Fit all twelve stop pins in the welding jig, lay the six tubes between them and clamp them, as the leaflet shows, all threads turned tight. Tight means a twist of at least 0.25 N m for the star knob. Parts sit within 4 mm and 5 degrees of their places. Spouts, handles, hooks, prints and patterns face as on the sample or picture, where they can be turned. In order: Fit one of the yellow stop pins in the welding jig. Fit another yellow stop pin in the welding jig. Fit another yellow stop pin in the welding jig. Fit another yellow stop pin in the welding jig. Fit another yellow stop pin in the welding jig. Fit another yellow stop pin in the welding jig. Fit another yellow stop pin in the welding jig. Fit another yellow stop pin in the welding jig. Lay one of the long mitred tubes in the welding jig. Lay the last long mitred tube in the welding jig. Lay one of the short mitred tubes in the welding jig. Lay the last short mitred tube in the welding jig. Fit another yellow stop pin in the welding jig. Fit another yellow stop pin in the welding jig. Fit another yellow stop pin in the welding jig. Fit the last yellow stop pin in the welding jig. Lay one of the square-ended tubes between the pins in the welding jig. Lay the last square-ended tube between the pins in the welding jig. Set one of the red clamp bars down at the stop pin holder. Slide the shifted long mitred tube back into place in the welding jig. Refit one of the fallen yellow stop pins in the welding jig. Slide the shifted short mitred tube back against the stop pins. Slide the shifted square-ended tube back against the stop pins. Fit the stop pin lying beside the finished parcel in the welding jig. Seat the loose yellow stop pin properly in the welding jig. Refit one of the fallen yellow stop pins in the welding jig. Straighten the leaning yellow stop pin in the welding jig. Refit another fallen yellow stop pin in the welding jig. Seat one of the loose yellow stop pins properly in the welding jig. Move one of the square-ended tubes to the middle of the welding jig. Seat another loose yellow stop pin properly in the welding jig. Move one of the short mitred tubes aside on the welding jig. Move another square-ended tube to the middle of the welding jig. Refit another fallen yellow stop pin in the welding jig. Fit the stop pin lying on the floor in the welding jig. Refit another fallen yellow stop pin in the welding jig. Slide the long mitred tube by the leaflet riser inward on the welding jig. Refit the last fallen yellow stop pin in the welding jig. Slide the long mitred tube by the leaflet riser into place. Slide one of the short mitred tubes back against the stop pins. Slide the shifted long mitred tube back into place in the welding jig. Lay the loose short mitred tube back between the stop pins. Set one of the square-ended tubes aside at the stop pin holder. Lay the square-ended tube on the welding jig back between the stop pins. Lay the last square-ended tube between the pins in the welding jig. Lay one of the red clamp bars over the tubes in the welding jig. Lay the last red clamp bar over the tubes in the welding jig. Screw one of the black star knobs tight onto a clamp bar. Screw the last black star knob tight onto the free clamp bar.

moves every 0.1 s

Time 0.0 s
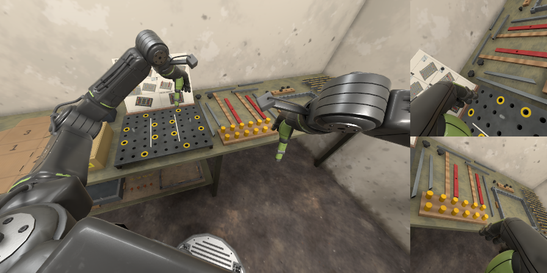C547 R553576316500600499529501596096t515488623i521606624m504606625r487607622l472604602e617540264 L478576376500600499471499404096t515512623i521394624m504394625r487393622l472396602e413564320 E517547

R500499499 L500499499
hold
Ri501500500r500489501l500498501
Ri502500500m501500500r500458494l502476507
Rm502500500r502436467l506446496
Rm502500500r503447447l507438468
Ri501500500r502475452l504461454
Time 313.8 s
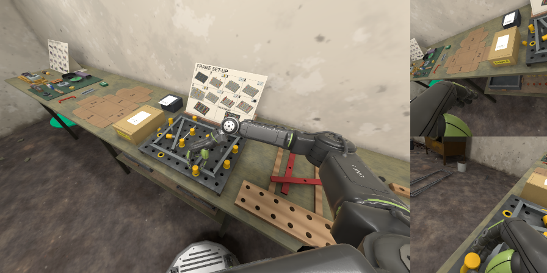C545 R491624328485589456403496526017t515530624i523564626m506560625r489542556l478542551e589577311 L382554281500600499517499401096t515512623i521394624m504394625r487393622l472396602e374544193 E490545

R502510499
R501506499
hold
hold
hold
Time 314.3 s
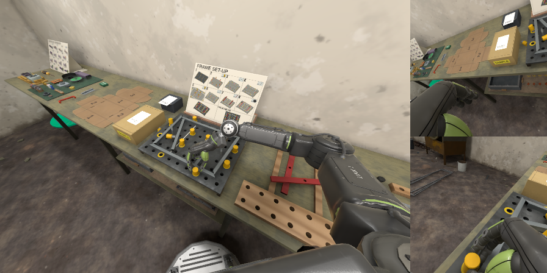C545 R491626328485589456403496526017t515530624i523564626m506560625r489542556l478542551e589578311 L382554281500600499517499401096t515512623i521394624m504394625r487393622l472396602e374544193 E490545

Rt501508498i499493498m500497499
Rt500499500i500499500m500499500
Rt500498500i500502500m500502500
Rt500496500i500504500m500505500
Rt500493500i500508499m500510500r500499502l500499501
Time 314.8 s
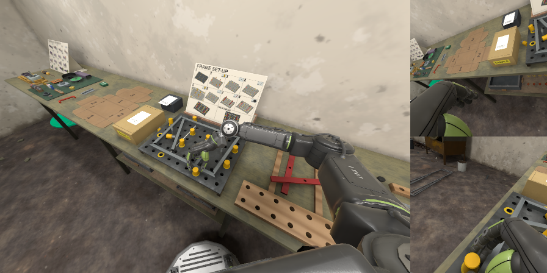C545 R491626328485589456403496526023t515527624i523567626m506563625r489542556l478542551e589578311 L382554281500600499517499401096t515512623i521394624m504394625r487393622l472396602e374544193 E490545

Rt500493500i500506499m500509500r501497503l501497503
Rt500493500i500503500r500498506l500499504
Rr500499504l501498504
R501496499i500499500r500500503l501499506
R501489499r500500502l501499504
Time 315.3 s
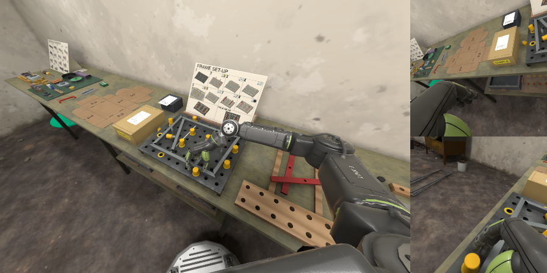C545 R491625328485589456403496526036t515520624i523571626m506571625r490540562l479539557e589578311 L382554281500600499517499401096t515512623i521394624m504394625r487393622l472396602e374544193 E490545

R503478500501501500500t499502500r500500502l500500503
R507468500503502499500t500503500r500500502e510480501
R514470501506505497500r500500502l500500501
R521483502510508496500t500502500r500500502
R525494502513510495500r500500502
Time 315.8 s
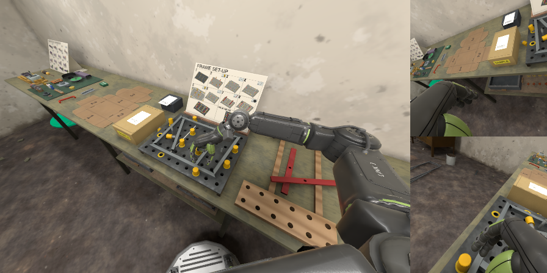C545 R498614330486594468406497534033t515522624i523571625m506571625r490540565l478539559e596569309 L382554281501600499517499401096t515512623i521394624m504394625r487393622l472396602e374544193 E490545

R526498503513510494500
R526498503512510493500
R525499503512510493500
R525502503512510492500
R524509503511510492500
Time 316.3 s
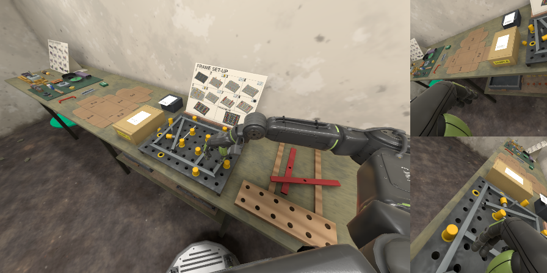C545 R511615333495600492414500551033t515523624i523571625m506571625r490540566l478539559e607564302 L382554281500600499517499401096t515512623i521394624m504394625r487393622l472396602e373544193 E490545

R519513503509508494500
R511516501505504496500e504502496
R505512500502502498500
R501505500
hold
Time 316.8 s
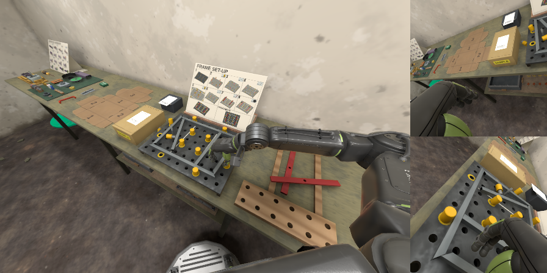C545 R515621333500600499417500556033t515523624i523571625m506571625r490540566l478539559e609565300 L382554281500600499517499401096t515512623i521394624m504394625r487393622l472396602e374544193 E490545

hold
hold
R501504500t500502500i500499500
R501509500t500507499i500496500m500497500r500500499l501500499
R501513500t500502500i500499500m501500500r500501500l501500500
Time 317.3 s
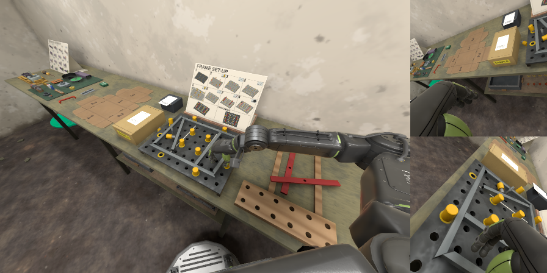C545 R515623333500600499417500556030t515525624i523569625m506570625r490540566l479539559e609566300 L382554281500600499517499401096t515512623i521394624m504394625r487393622l472396602e374544193 E490545

R501514500t501508498i500496499m500496499r500501498l500500499
R501514500t500501500i500499500m501500500r500500501l500500501
R501511499t500507498i500495499m500497499r500500499l500500499
R501505499t500499500i500500501m500500501r500500501l500500501
Rt500505499i500497499m500497499r500500499l500500499
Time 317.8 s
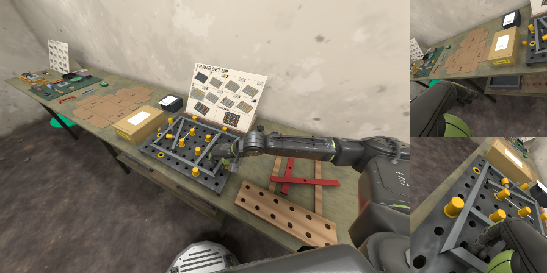C545 R515629333500600499417500556020t515531623i523565625m506567624r490540565l479539559e608568299 L382554281500600499517499401096t515512623i521394624m504394625r487393622l472396602e374544193 E490545

Rt500497501i500501500m500501500r500500501l500500501
Rt500504500i500497499m500498499r500500499l500500499
Rt500499502i500498501m500497502r500500501l500500501
Rt500501501m500497501
Rt500501501i500497501m500497501
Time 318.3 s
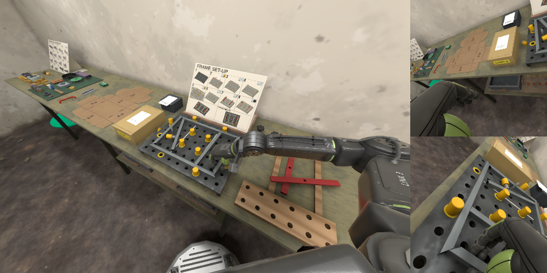C545 R515629333500600499417500556017t515532624i523563626m506564625r490540566l478539560e608568299 L382554281500600499517499401096t515512623i521394624m504394625r487393622l472396602e374544193 E490545

Rt500504500i500495500m500495500
R501500500i500494500m500495500
Rt500502500i500499500m500495500
Rt500503499i500497499m500499499
Rt500510497i499495498m500497498r500500498l501500498
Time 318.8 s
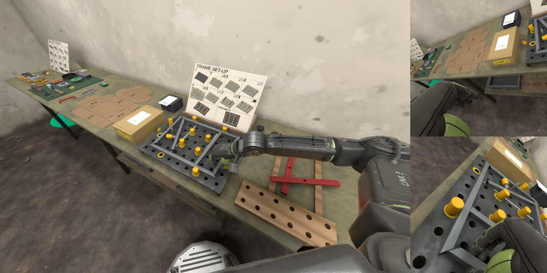C545 R515629333500600499417500556012t515533625i524560626m507561626r490540566l478539560e608568300 L382554281500600499517499401096t515512623i521394624m504394625r487393622l472396602e374544193 E490545

Rt501516495i499491497m499494497r500500497
Rt501518494i498490497m499492497l501501497
Rr500500497l501500497
R501499498500498500500r500500497
R502499496500497500500t502517494l500500498
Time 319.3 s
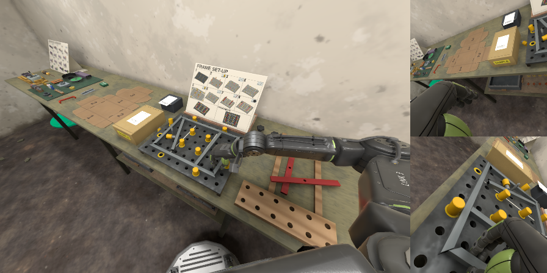C545 R516629333500600499416500555010t515534624i524559626m506560625r490540561l479539556e608568299 L382554281500600499517499401096t515512623i521394624m504394625r487393622l472396602e374544193 E490545

R502499494500497500500r500500497l500500498
R501499494501496500500
R501499494500496500500r500501497l500501498
R501499495500497500500
R501499497
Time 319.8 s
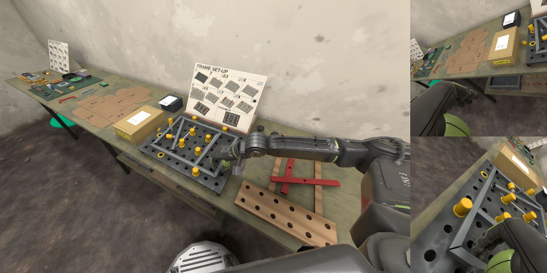C545 R516629330500600500413500550010t515535624i524559626m506560625r490541558l479540553e609568299 L382554281500600499517499401096t515512623i521394624m504394625r487393622l472396602e373544193 E490545

Rr500501498l500501498
hold
hold
Rt501509497i499495498m500496498
Rt500499500i500499500m500499500r500500501l500499501
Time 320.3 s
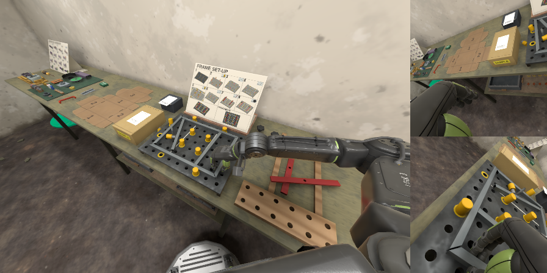C545 R516629330500600500413500550011t515534624i524560626m506560625r490542556l478541551e610568298 L382554281500600499517499401096t515512623i521394624m504394625r487393622l472396602e374544193 E490545

Rt500498500i500502500m500502500
Rt500496500i500505500m500505500
R501500499t500494500i500509500m500508500r500499502l500500502
Rt500494500i500507500m500505500r500500504
Rt500497500i500503500r500499504l501499505
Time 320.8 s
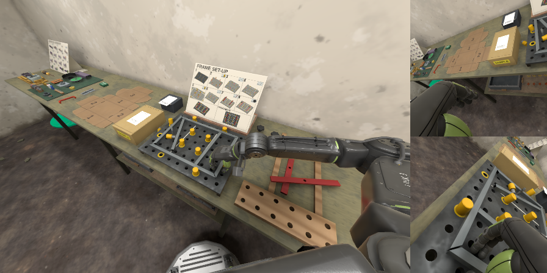C545 R516629330500600500413500550025t515527624i524568626m506567625r491541560l478540554e609568298 L382554281500600499517499401096t515512623i521394624m504394625r487393622l472396602e373544193 E490545

Rt500499500l501500503
R501495500r499500502l500500503
R501488500r499500502l500500502
R500477501
R499466504r500500502
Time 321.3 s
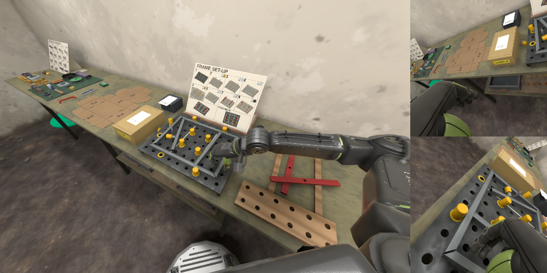C545 R516623331500600500413500550025t515527624i524567626m506567625r490540563l478540558e610566299 L382554281500600499517499401096t515512623i521394624m504394625r487393622l472396602e373544193 E490545

R496466515r500500502l500500501
R491476531500501500500r500500502e485488516
R486488544r500500502e478493521
R485495549500502500500e473499522
R485502548l501499501e473502520
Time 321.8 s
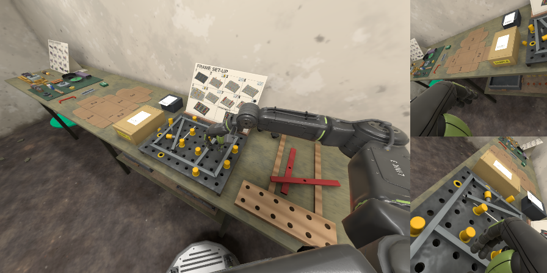C545 R510614350500600499414501552025t515527624i524567626m506567625r490540566l478540559e601562307 L382554281500600499517499401096t515512623i521394624m504394625r487393622l472396602e374544193 E490545

R487509543
R491515530500501500500
R496517515
R500513504
R502506500
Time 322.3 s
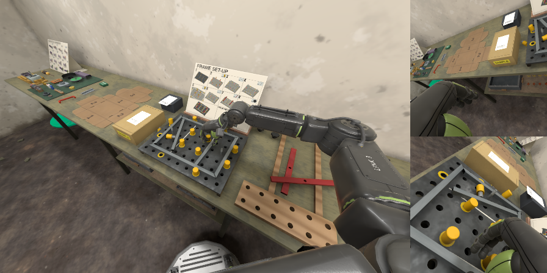C545 R506621361500600499415501552025t515527624i524567626m506567625r490540566l479539560e592565312 L382554281500600499517499401096t515512623i521394624m504394625r487393622l472396602e374544193 E490545

hold
hold
hold
R501503499
R501508499
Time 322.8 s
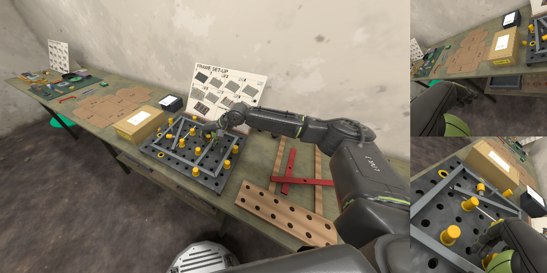C545 R506622361500600499415501553025t515527624i524567626m506567625r490540566l479539560e592566312 L382554281500600499517499401096t515512623i521394624m504394625r487393622l472396602e374544193 E490545

R501513499
R501514499
R501513499
R501510500
R501506499
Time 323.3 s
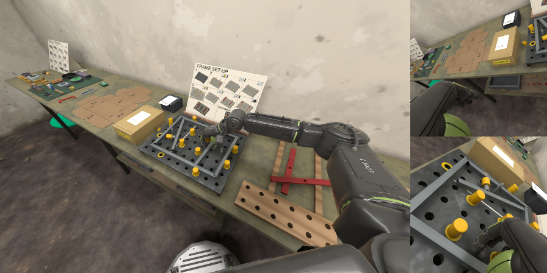C545 R506629361500600499415501553025t515527624i524567626m506567625r490540566l479539560e592569312 L382554281500600499517499401096t515512623i521394624m504394625r487393622l472396602e374544193 E490545

hold
R501499499501500501500
hold
hold
Rt500505500i500493500m500495500
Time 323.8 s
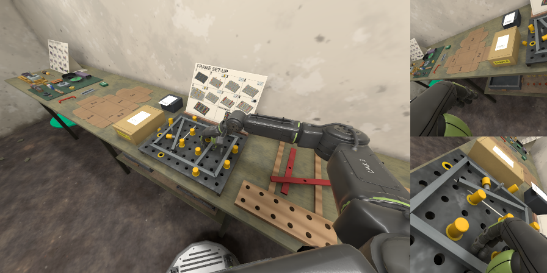C545 R506630361500600500415500553025t515527624i524567626m506567625r490540566l479539560e592569312 L382554281500600499517499401096t515512623i521394624m504394625r487393622l472396602e374544193 E490545

hold
Rt500505500i500493499m500495500
Rt500505500i500493499m500495500
Rt500504500i500493500m500495500
Rt500499500i500499500m500495500
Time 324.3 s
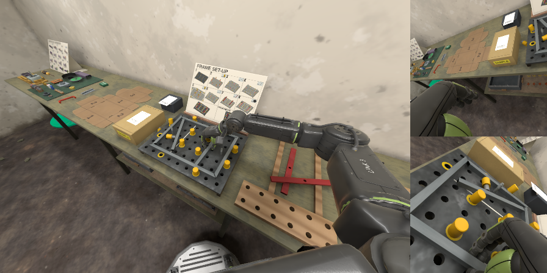C545 R506629361499600500415500553012t515531625i524558626m506559626r490540566l479539560e592569312 L382554281500600499517499401096t515512623i521394624m504394625r487393622l472396602e374544193 E490545

Rt500503499i500498499m500499499
Rt501510497i499496498m500498498r500500499l500501499
Rt502517495i499493497m500495497r500500497l500500497
Rt502520494i498490497m500492497l501500497
Rr500500497l501500497
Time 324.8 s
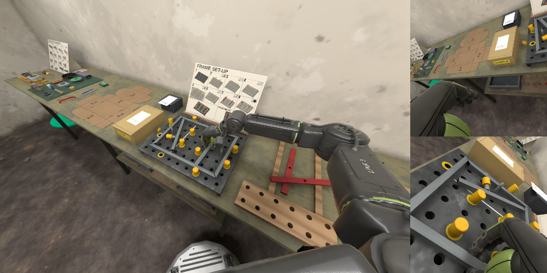C545 R506630361500600500415500553010t515533624i524558626m506559625r490540564l479539557e592569312 L382554281500600499517499401096t515512623i521394624m504394625r487393622l472396602e374544193 E490545

R499498500r500500497l501501497
R497499501500499500500m499492496
R496499502500498500500r500500497l500500498
R496499502500498500500r500500497l500500498
R497499502500498500500
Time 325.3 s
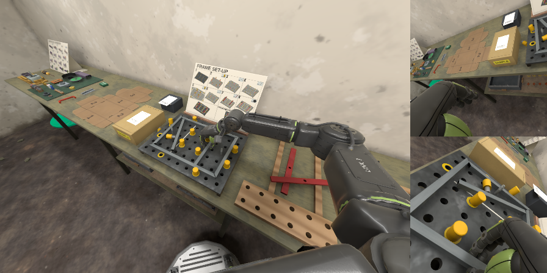C545 R504629362500600499414500551010t515533625i524558626m506558625r490540559l479540554e590570313 L382554281500600499517499401096t515512623i521394624m504394625r487393622l472396602e374544193 E490545

R497499502m500493497r500501497l500501498
hold
hold
Rr500501499l500501499
hold
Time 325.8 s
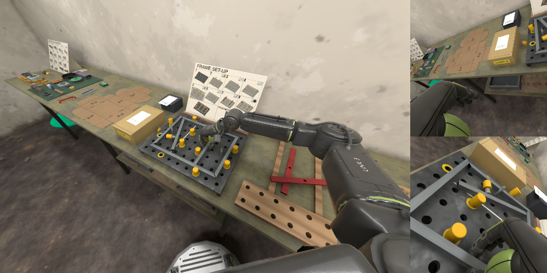C545 R503629363500600499413500550010t515533625i524558626m506558625r490541557l478541552e589570313 L382554281500600499517499401096t515512623i521394624m504394625r487393622l472396602e374544193 E490545

hold
Rr499501499
R501499500501502501500
R500500500
R500500500500502501500
